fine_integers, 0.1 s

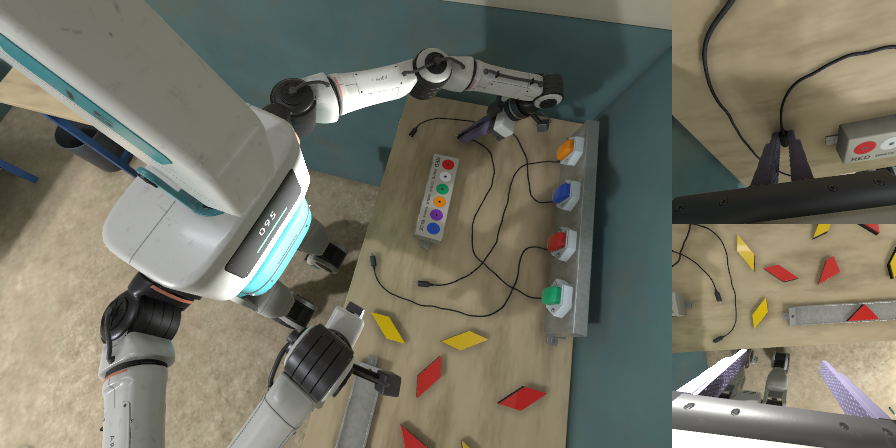R 351 -127 238, 0 0 -100, 0 -100 0, 128. L 384 599 17, -47 -7 -88, 14 -99 0, 14. Base. Camera 380 -81 861, -24 26 -94, 87 49 -8
35099,-12669,23799,-31393,-2,-3,12800,38445,59923,1706,30051,2090,-7598,1417,0,0,0

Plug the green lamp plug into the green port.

35098,-12669,23799,-31394,-3,-3,12800,38431,59925,2913,30073,2076,-7389,0,-1,-1,0
